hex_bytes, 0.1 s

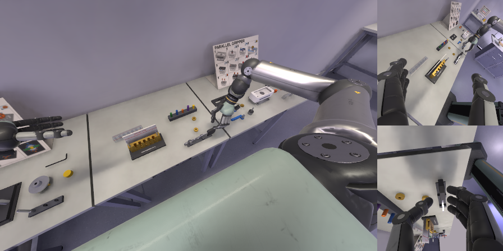R 151 566 415, -35 91 -24, 45 -6 -89, 28, tips 0 -24 145, 23 22 147, 0 22 147, -23 22 147. L -421 344 231, 62 52 58, 78 -39 -49, 126, tips 0 76 145, 23 -74 147, 0 -74 147, -23 -74 147. Base. Camera 653, 0 82 58, 100 0 0

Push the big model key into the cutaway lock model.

7FF80E8797F98017F4C61800800800800800800800800800800800800800800800800800800000800800800800800800800800800800800800800800800
